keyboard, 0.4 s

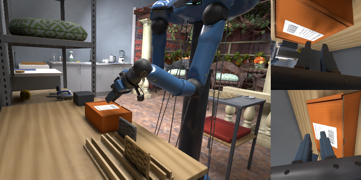R -100 186 896, -66 61 -44, 51 79 34, 22. L -105 202 753, -60 70 39, -56 -3 -83, 24. Base. Camera 346, 1 20 98, 100 -5 0

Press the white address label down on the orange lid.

R> a28 r19 w72 i2 l3 z59 L> d51 r24 s61 q9 z41
